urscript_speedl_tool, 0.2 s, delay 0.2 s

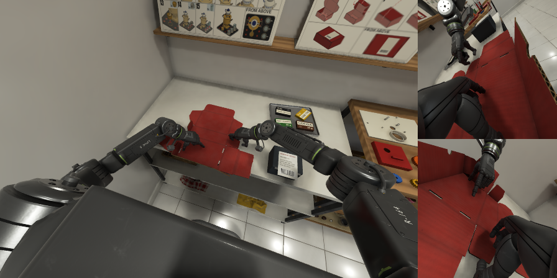R 144 624 412, -9 99 5, -86 -11 50, 28, tips 13 11 90, 13 67 91, 5 37 63, -8 34 56, -18 33 50. L -75 629 386, 0 100 1, -98 0 -18, 62, tips 13 12 103, 13 -89 104, 6 -36 62, -8 -34 55, -18 -33 50. Base. Head 18 55. Camera 1419, 0 82 57, 100 0 0

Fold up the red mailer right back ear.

speedl(in_tool([0.000, 0.012, 0.023, 0.00, 0.00, 0.00]), a=5) # right
rq_move(165) # right
set_thumb([0.000, 0.000, 0.000]) # right
set_index([0.000, 0.000, 0.000]) # right
set_middle([0.000, 0.000, 0.000]) # right
set_ring([0.000, 0.000, 0.000]) # right
set_little([0.000, 0.000, 0.000]) # right
speedl(in_tool([0.000, 0.000, 0.000, 0.00, 0.00, 0.00]), a=5) # left
rq_move(107) # left
set_thumb([0.000, -0.006, 0.002]) # left
set_index([0.000, 0.000, 0.000]) # left
set_middle([0.000, 0.000, 0.000]) # left
set_ring([0.000, 0.000, 0.000]) # left
set_little([0.000, 0.000, 0.000]) # left
set_base([0.000, 0.000, 0.00])
set_head([0.00, 0.00])
